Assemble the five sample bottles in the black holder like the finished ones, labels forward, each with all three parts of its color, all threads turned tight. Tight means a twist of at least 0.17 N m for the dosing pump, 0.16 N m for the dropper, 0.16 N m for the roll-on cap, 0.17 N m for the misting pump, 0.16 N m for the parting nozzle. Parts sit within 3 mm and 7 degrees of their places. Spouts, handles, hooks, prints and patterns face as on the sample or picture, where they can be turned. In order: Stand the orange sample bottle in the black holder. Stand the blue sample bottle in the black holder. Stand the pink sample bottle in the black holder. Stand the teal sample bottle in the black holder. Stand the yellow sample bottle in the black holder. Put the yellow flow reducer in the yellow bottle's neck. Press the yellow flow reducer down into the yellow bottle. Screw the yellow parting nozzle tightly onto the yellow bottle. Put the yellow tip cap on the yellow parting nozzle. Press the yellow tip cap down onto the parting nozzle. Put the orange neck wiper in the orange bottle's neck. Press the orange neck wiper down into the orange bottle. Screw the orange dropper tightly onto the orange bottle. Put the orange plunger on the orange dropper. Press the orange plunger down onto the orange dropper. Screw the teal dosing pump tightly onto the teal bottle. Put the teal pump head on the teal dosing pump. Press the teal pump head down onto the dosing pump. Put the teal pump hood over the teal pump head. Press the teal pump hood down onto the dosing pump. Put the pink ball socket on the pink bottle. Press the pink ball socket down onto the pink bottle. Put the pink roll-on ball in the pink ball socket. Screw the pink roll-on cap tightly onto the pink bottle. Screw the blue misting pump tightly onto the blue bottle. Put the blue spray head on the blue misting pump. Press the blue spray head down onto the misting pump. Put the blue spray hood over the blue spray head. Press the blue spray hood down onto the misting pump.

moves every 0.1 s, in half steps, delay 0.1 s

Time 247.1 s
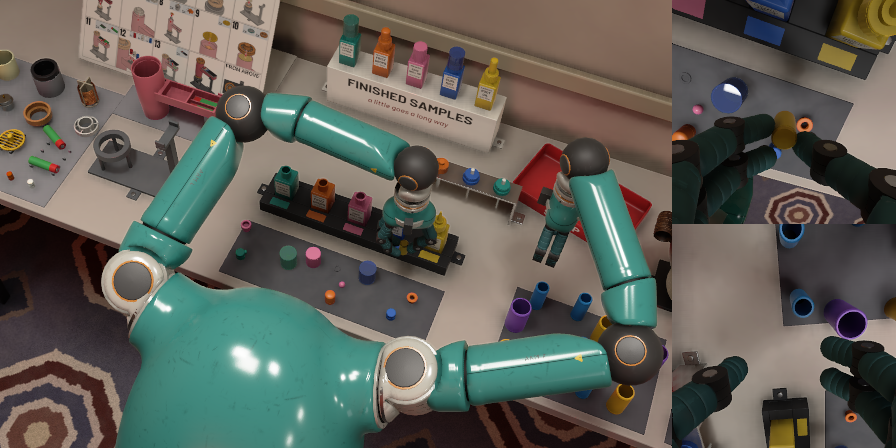C558 R602837458500600500460500408047t500467645i512531647m488531647e613802389 L544843469499600500599501510010t500514645i512486646m488488646e470789487

L571438565500428500500
L559468556501440499500
L545494545501454499500
L528512529503472500500
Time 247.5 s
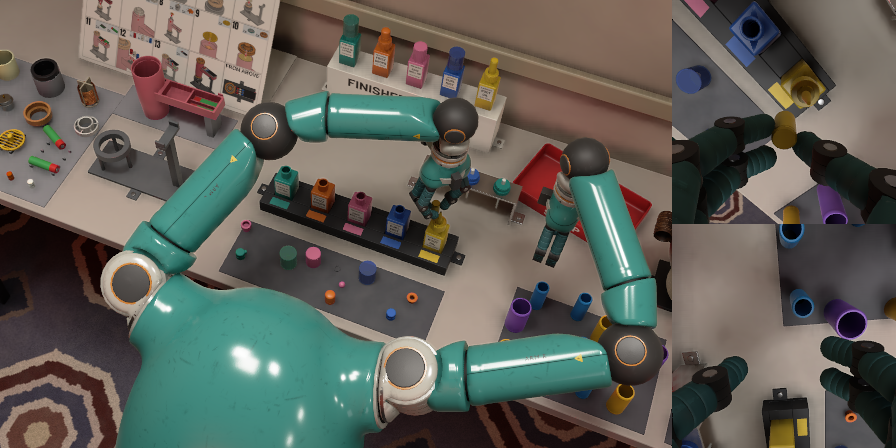C558 R602837458500600500460500408047t500467645i512531647m488531647e613802389 L554837479499600499588501547010t500514645i512486646m488488646e481790477

L513520515501486499500
L506514506
L501506501
L500502500
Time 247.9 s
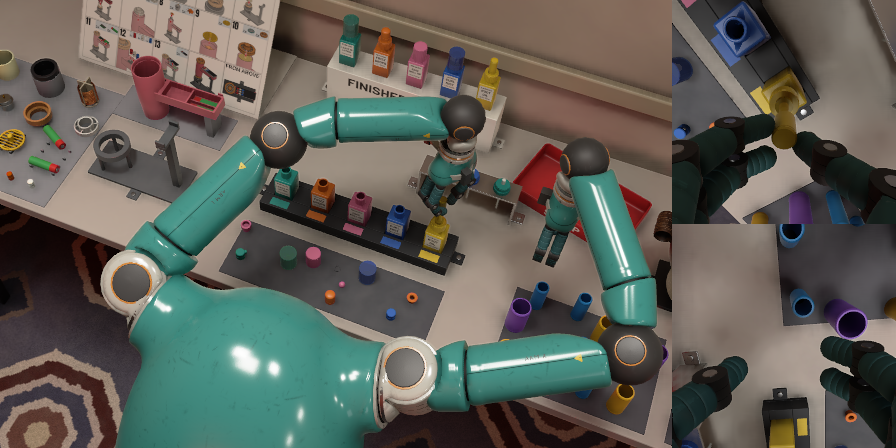C558 R602837458500600500460500408047t500467645i512531647m488531647e613802389 L556840481499600500585501552010t500514645i512486646m488488646e483792477

hold
hold
L500502500
L501506499500500503500
L501508499
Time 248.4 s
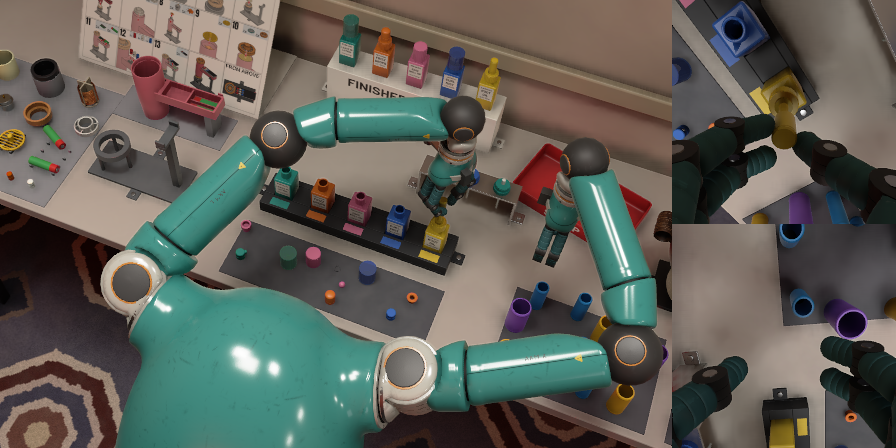C558 R602837458500600500460500408047t500467645i512531647m488531647e613802389 L556841481499600500585501552010t500514645i512486646m488488646e483792477

L500510497
L499514499
L500516500
L500518500
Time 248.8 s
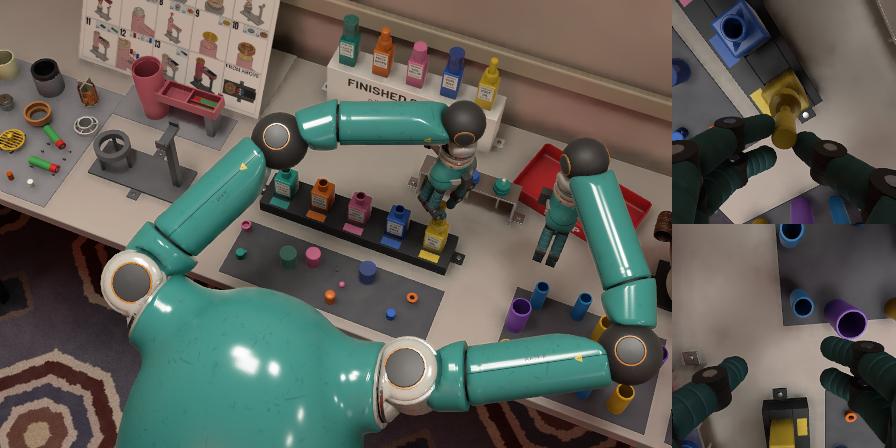C558 R602837458500600500460500408047t500467645i512531647m488531647e613802389 L556844481498600500585502552010t500514645i512486646m488488646e483793478

L500518500
L500518500
L500518500
L500512500
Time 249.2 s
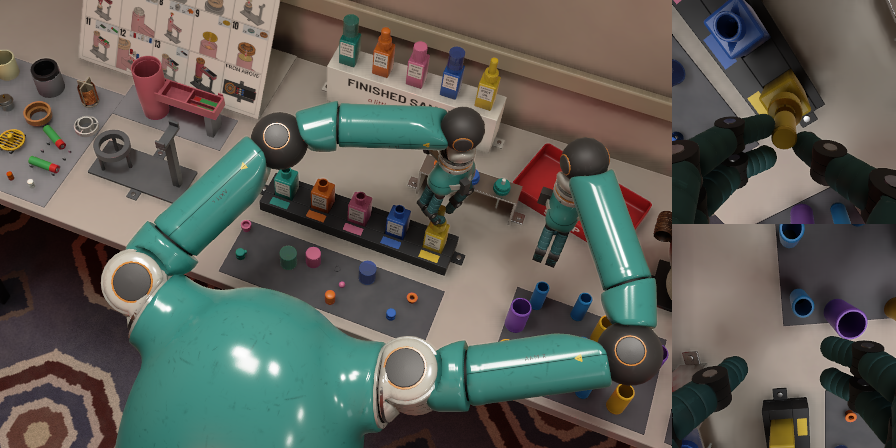C558 R602837458500600500460500408047t500467645i512531647m488531647e613802389 L556848481498600500585502552010t500514645i512486646m488488646e483795479

L500506500
hold
L500502500
hold
hold
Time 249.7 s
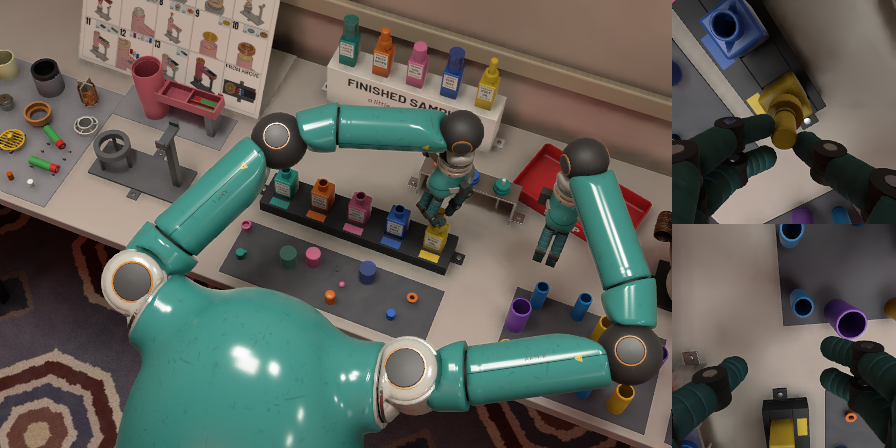C558 R602837458500600500460500408047t500467645i512531647m488531647e613802389 L556849481498600500585502552010t500514645i512486646m488488646e483795479

L500498500i500502500
Lt500499500i500501500
L500498500t500501500i500499500m500499500
L501500501t500502500i500498500m500498500
L499510504t500504500i500497500m500496500
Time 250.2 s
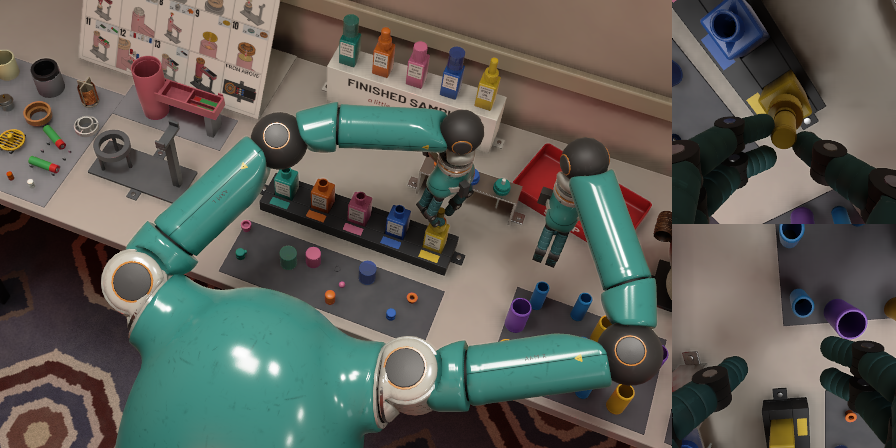C558 R602837458500600500460500408047t500467645i512531647m488531647e613802389 L556848481498600500585502552011t500515645i512485646m488488646e483795479

L496524504500500497500t500505500i500496500m500495500
L496544507t500512500i500489500m500488500
L496562507t500519500i500481500m500480501
L497570503t500524500i500475500m500474501
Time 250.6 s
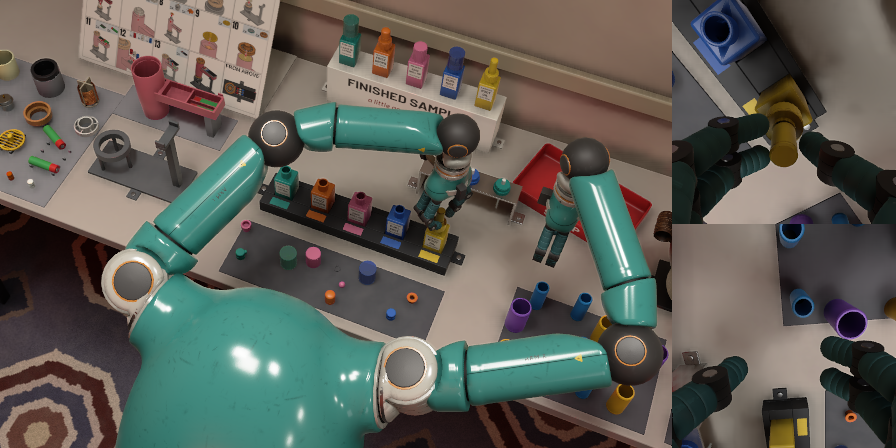C558 R602837458500600500460500408047t500467645i512531647m488531647e613802389 L556855482499600500585501552027t500523645i512478647m488480646e481799483

L499568501t500526500i500474500m500473500
L500556500t500518500m500481500
L500542500
L500532500
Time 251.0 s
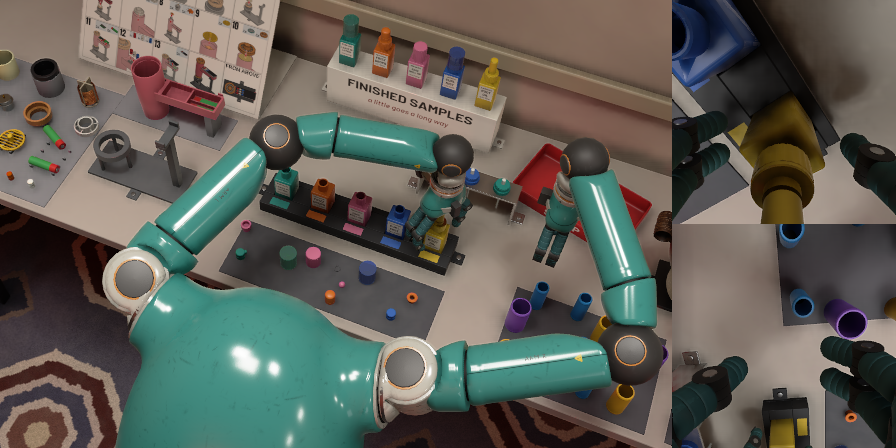C558 R602837458500600500460500408047t500467645i512531647m488531647e613802389 L555870482499600500585501552083t500551645i512451647m488451647e481804485

L500526500m500498500
L500524500
L500532500500500500500
L500534500
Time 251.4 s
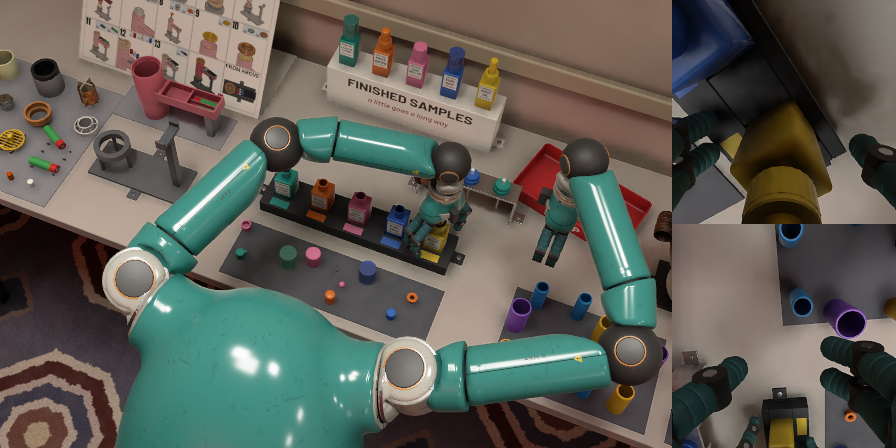C558 R602837458500600500460500408047t500467645i512531647m488531647e613802389 L556871482500600500585500552085t500552645i512450647m488449647e481805486

L497536500
hold
hold
L497526500
L497512500
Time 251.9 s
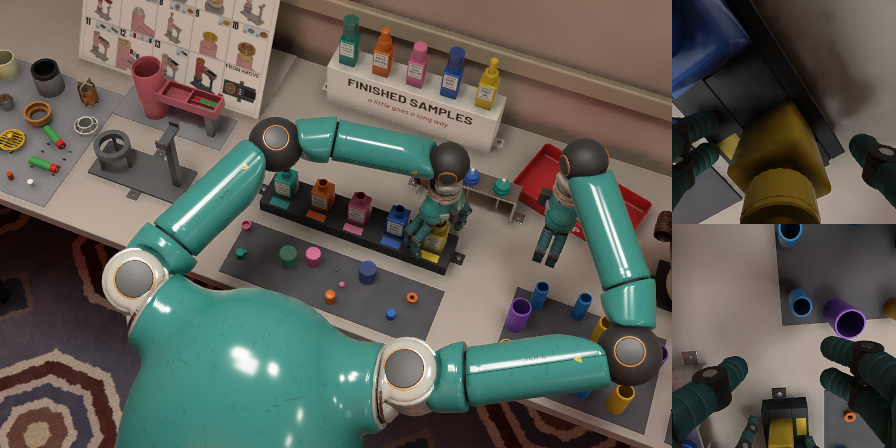C558 R602837458500600500460500408047t500467645i512531647m488531647e613802389 L556871483501600500585499552085t500552645i512450647m488449647e481805486

L499478499
L499440499t500495500i500504500m500504500
L499408499t500487500i500512500m500512500
L499398499500498500500i500512500e499448477
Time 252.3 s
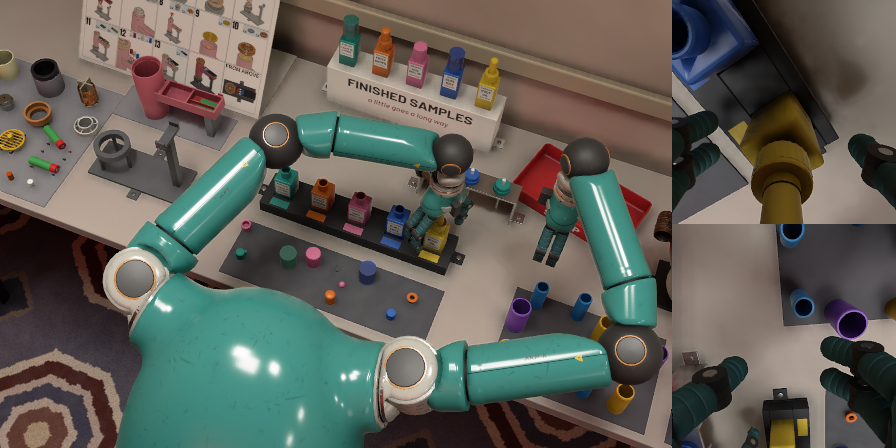C558 R602837458500600500460500408047t500467645i512531647m488531647e613802389 L555860482500600500585500552077t500547645i512453647m488453647e481800484

L498398493500492500500i500512500m500512500e498446473
L494402483500486500500t500496500i500512500m500512500
L489422471500474500500t500493500i500512500m500512500
L486450459499462501500t500489500i500512500m500512500
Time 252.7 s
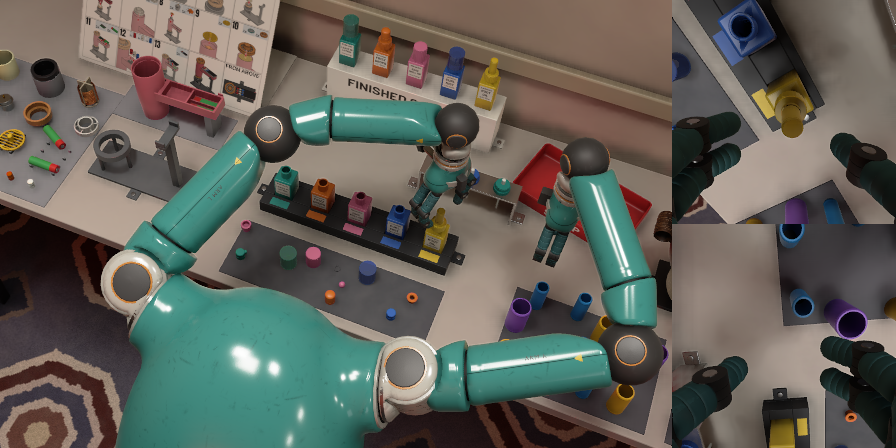C558 R602837458500600500460500408047t500467645i512531647m488531647e613802389 L554839478500600500576500565049t500536645i512470647m488469647e480789479

L483496451499454501500t500488500i500505500m500507500
L480540445500448500500t500489500i500505500m500506500
L480572443500446500500t500495500i500504500m500504500
L480586443499446501500t500499500i500502500m500502500
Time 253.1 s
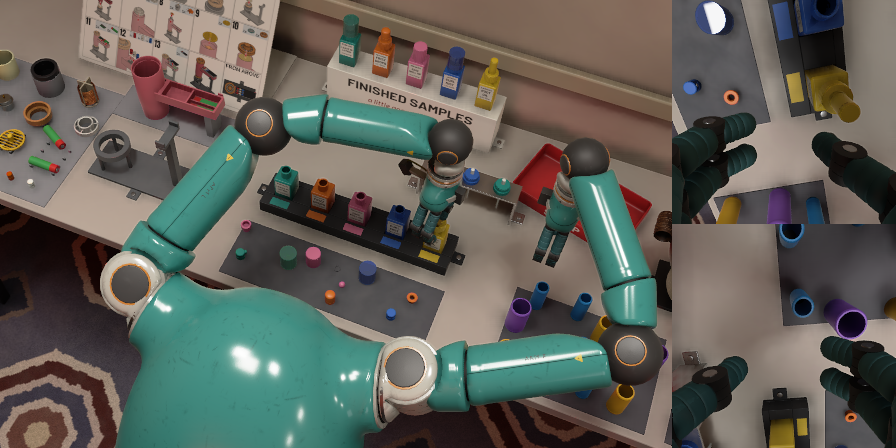C558 R602837458500600500460500408047t500467645i512531647m488531647e613802389 L549848466500600500547500588031t500525645i512476647m488476647e476786480

L480592445499446501500t500497499i500504499m500504499
L482592450500448500500t500498499i500501499m500502499
L485588458500458500500t500496499i500502499m500503499
L486580468500470500500e514512494
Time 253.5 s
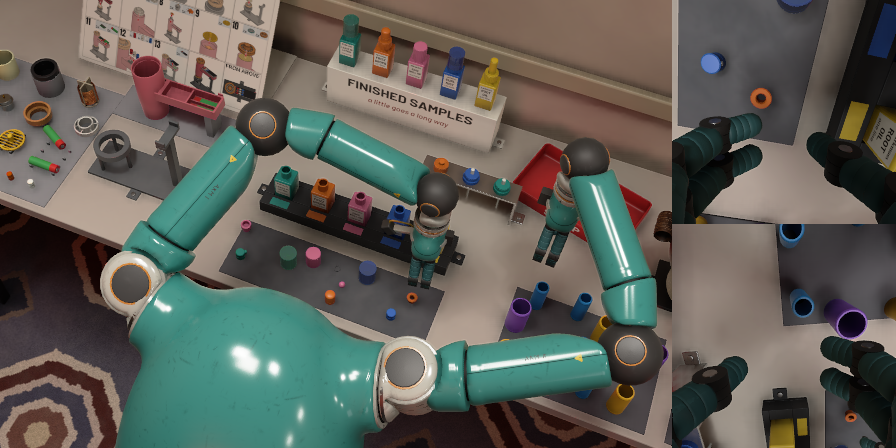C558 R602837458500600500460500408047t500467645i512531647m488531647e613802389 L546865456500600501517500599027t500523645i512478646m488479646e478788480

L492556482499482499500i500501500
L497530492499490499500t500501501i500500501m500499501
L498512496t500502501m500498501
L499504499
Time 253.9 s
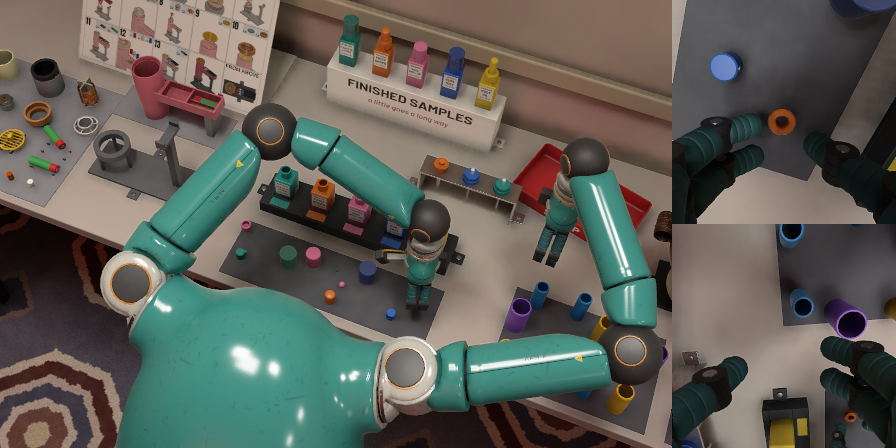C558 R602837458500600500460500408047t500467645i512531647m488531647e613802389 L545874454500600500508500600027t500523645i512478647m488478647e479790479

hold
hold
L501504501
L501512501
L500518500
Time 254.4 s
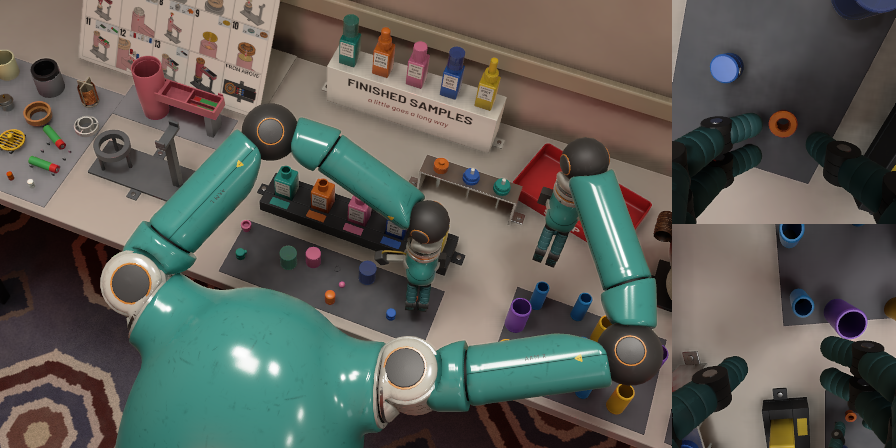C558 R602837458500600500460500408047t500467645i512531647m488531647e613802389 L545875454500600500508500600028t500523645i512478647m488478647e480790480

L500520500t500496500i500504500m500505500
L500516500t500495500i500505500
L500510500t500495500i500505500m500506500
Lt500498500i500502500m500502500
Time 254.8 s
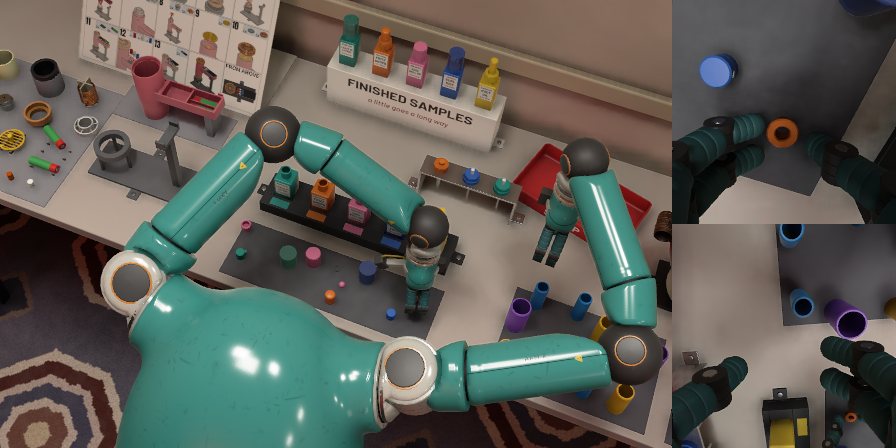C558 R602837458500600500460500408047t500467645i512531647m488531647e613802389 L545878454500600500508500600021t500520645i512481647m488482647e481792480

Lt500498499i500502499m500502499
hold
Lt500498500i500502500m500502500
Li500501500m500501500
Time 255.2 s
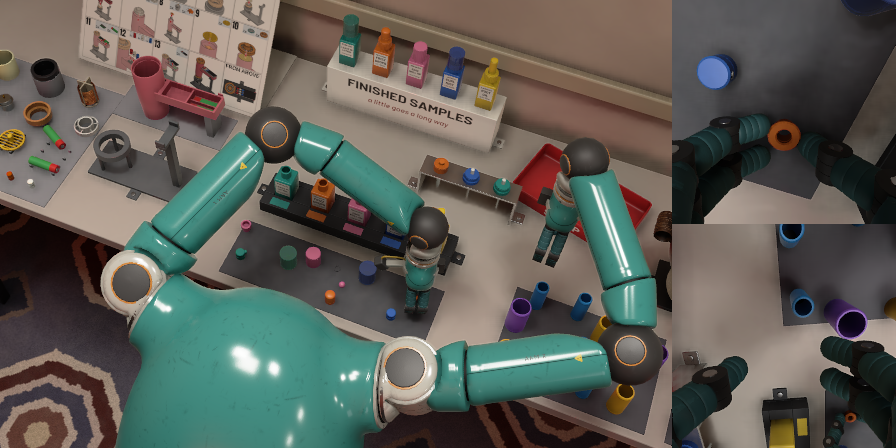C558 R602837458500600500460500408047t500467645i512531647m488531647e613802389 L545879454500600500508500600016t500517645i512484646m488484646e481792480

Lt500499500
L500498500t500499500i500502500m500501500
L500490500
L500476500
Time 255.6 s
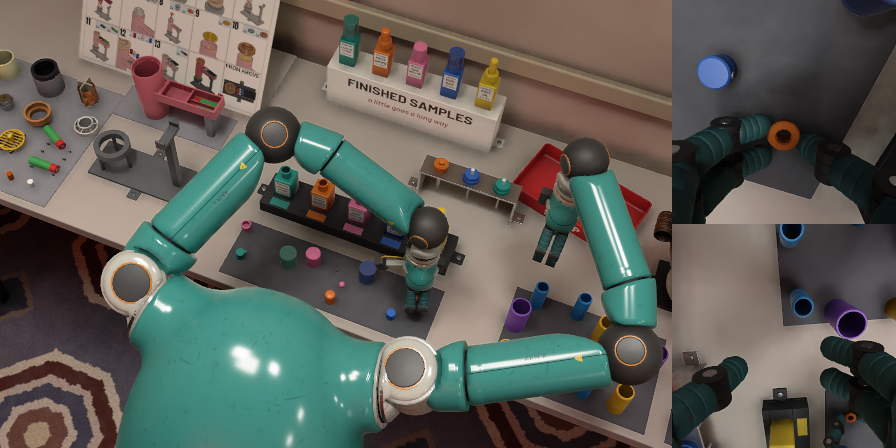C558 R602837458500600500460500408047t500467645i512531647m488531647e613802389 L545878454500600500508500600015t500517645i512484647m488485646e480792480

L496448504500498500500t500498500m500501500
L488422516499494501500e471472511
L468406539499484501500e447472530
L447406565500470500500e425480547
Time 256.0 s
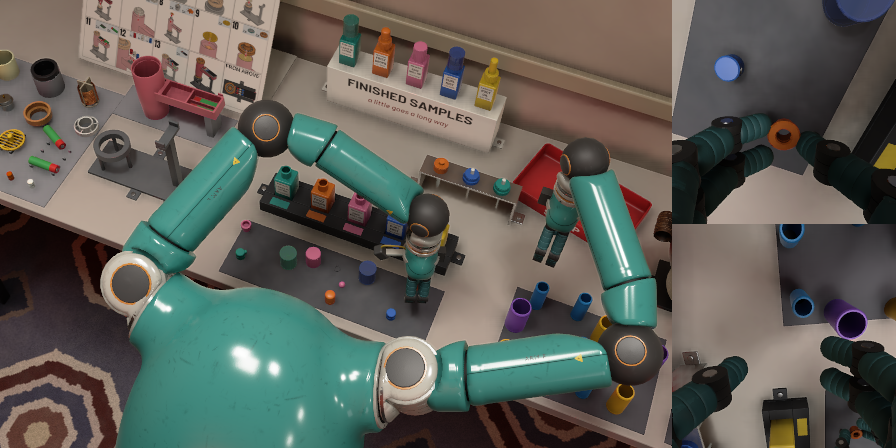C558 R602837458500600500460500408047t500467645i512531647m488531647e613802389 L542862458500600499502501600014t500516646i512484647m488486646e473786483

L430418585500452500500t500499499e409478549
L420436595499438501500e404484546
L419462597501430501500e404496544
L419488600501426501500
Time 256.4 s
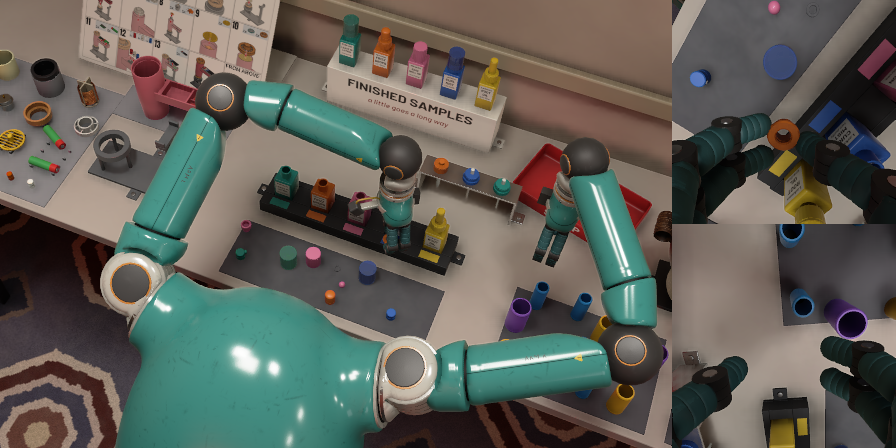C558 R602837458500600500460500408047t500467645i512531647m488531647e613802389 L528849475501600499466501594014t500516645i512484647m488486646e453783493

L419500600499426501500t500499500
L419502597499430501500
L423508590500442500500t500500501
L433514580501456501500
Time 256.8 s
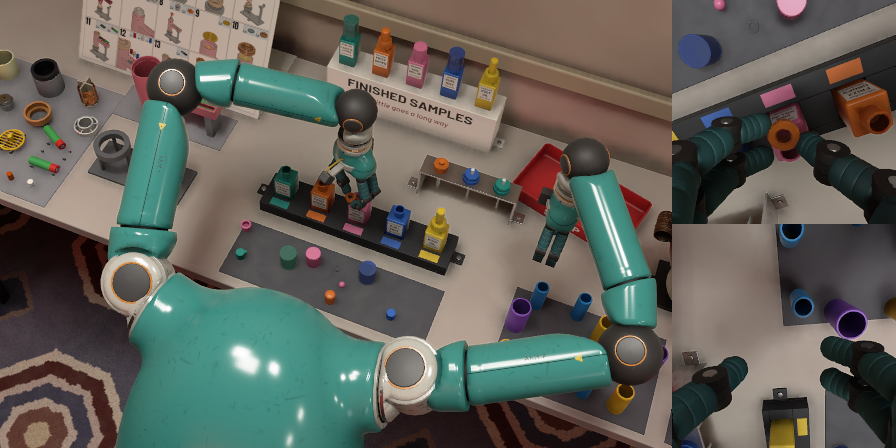C558 R602837458500600500460500408047t500467645i512531647m488531647e613802389 L508849498501600500420501560014t500517646i512484647m488486646e433784499

L453518555501474501500
L477518530501488501500t500499499
L492510512
hold
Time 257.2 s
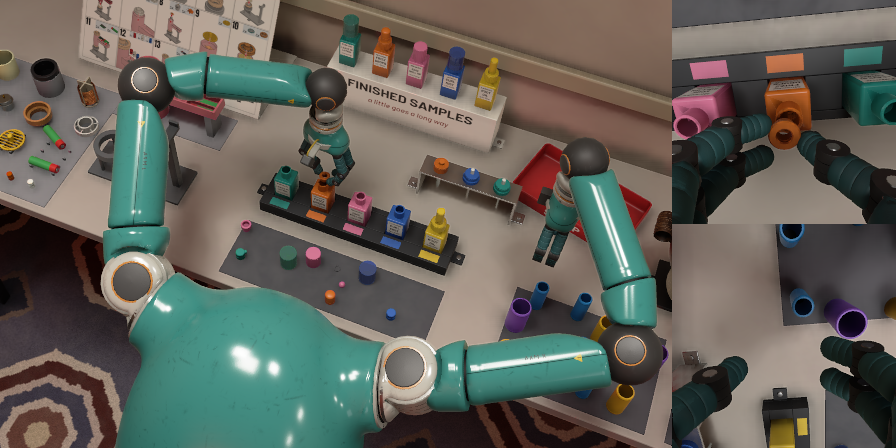C558 R602837458500600500460500408047t500467645i512531647m488531647e613802389 L501852506500600500413500549014t500517646i512484647m488486646e427786500

L500500500500500500500
hold
hold
L501502499
L500506497
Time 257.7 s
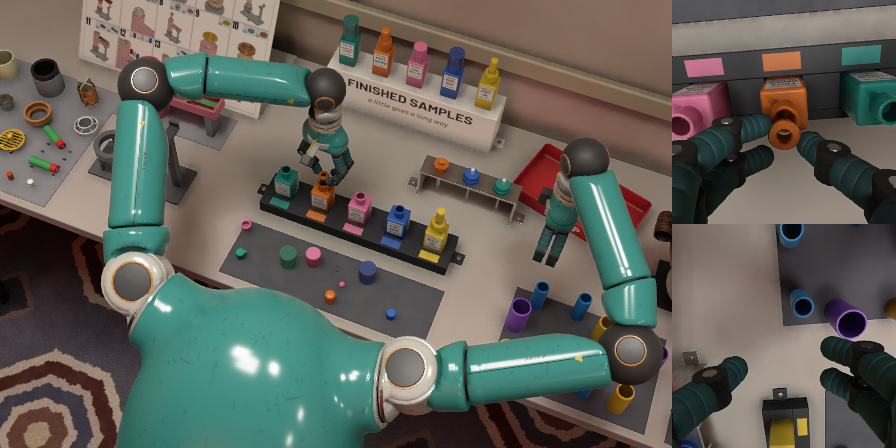C558 R602837458500600500460500408047t500467645i512531647m488531647e613802389 L501852506500600500413500549014t500517645i512484647m488486646e427786500

L499510499
L497512500500500497500
L499514499
L500514500
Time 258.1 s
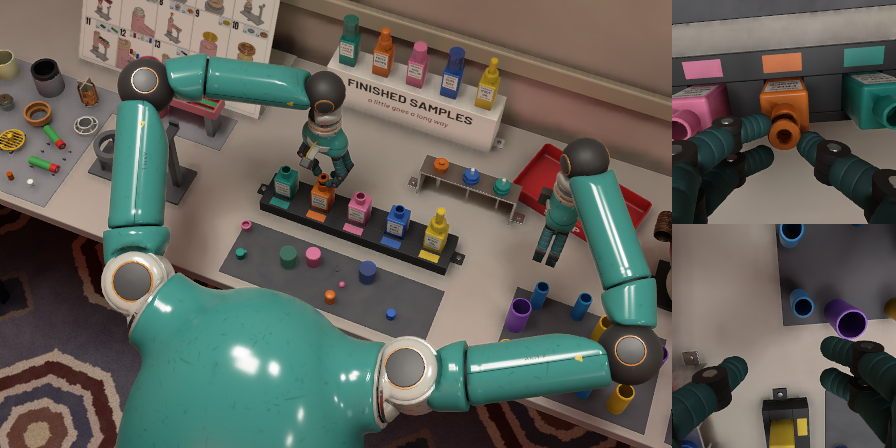C558 R602837458500600500460500408047t500467645i512531647m488531647e613802389 L501855506501600500413501549014t500517645i512484647m488486646e426787500

L500512500
L500508500
L500504500
hold
